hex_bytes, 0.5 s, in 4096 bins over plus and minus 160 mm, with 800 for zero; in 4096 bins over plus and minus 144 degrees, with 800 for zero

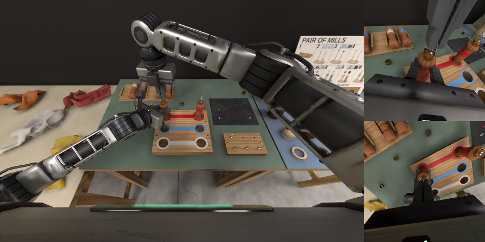R -74 321 343, 4 100 -1, 97 -4 -22, 2. L -74 398 345, 45 47 76, 86 0 -51, 27. Base. Head 0 55. Camera 487, 0 82 57, 100 0 0

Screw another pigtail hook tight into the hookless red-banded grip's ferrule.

7FD8097F48018027E8FEF8007FA8007FF8008028C2800800800800800
